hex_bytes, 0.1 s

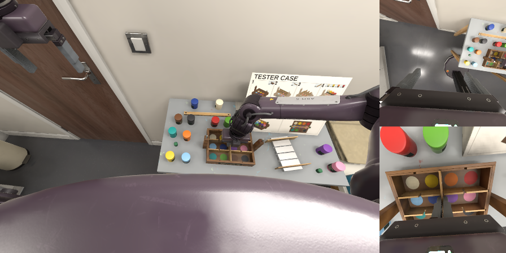R 196 685 264, 1 100 0, 100 -1 -7, 3. L -333 256 301, 0 100 0, 100 0 0, 110. Base. Head 0 62. Camera 728, 0 88 47, 100 0 0

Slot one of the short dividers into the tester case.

7F480181F800800800FEF800800800800800800000800800800800800
